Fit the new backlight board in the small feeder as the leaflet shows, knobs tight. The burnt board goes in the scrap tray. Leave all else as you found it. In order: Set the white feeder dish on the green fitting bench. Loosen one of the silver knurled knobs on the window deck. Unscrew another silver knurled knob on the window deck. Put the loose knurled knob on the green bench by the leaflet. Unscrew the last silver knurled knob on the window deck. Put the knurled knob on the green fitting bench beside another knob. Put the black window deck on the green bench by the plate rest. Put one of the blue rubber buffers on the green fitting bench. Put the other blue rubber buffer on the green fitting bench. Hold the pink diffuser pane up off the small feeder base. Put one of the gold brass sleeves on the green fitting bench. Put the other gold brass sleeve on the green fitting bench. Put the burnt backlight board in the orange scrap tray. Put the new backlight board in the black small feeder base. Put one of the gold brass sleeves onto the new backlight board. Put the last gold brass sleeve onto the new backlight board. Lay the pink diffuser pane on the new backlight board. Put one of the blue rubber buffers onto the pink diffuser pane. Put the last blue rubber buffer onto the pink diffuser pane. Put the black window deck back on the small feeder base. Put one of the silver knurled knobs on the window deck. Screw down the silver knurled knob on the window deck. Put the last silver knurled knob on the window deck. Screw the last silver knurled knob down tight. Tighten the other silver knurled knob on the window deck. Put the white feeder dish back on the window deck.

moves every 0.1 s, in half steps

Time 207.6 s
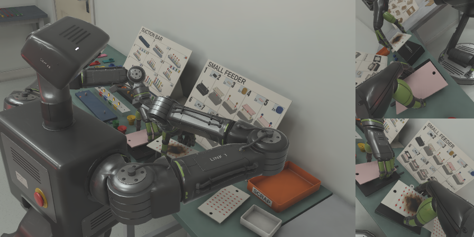C530 R497666482494600505559499581079t516503625i521596627m504595625r488595622l472595607e549618416 L471683527497600495444502583080t516500625i521405625m504405625r488405622l473409608e390636536

hold
Rt499531498i499488502r501494500
hold
R501494497
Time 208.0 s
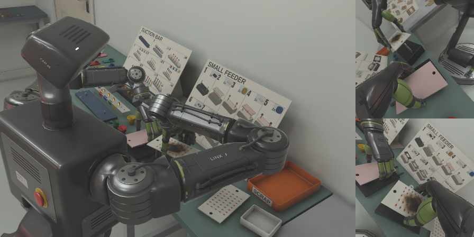C530 R497665483494600505559499581079t516503625i520597627m504595625r488595622l472595607e549618415 L471683527497600495444502583080t516500625i521405625m504405625r488405622l473409608e390636536

R501484497
R506474494500498500500 Lt499487500i500507501
R528472485500486500500
R553474475502474499500e530494411
